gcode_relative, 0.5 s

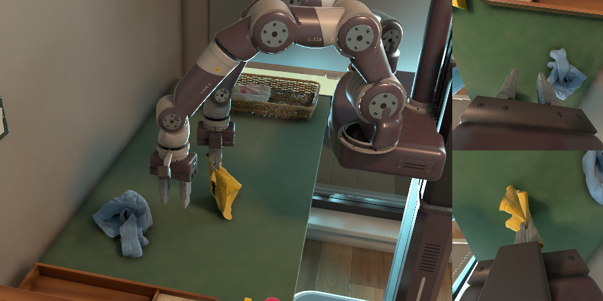R 436 86 911, 1 1 -100, 98 22 1, 4. L 470 323 961, 0 0 -100, 100 -9 0, 39. Base. Camera 127 1312 1744, 19 -83 -53, -97 -24 2

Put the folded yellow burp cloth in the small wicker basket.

T1 G91 G1 X2.0 Y-47.8 Z26.3 A0.3 B-0.1 C-8.7 S6.1
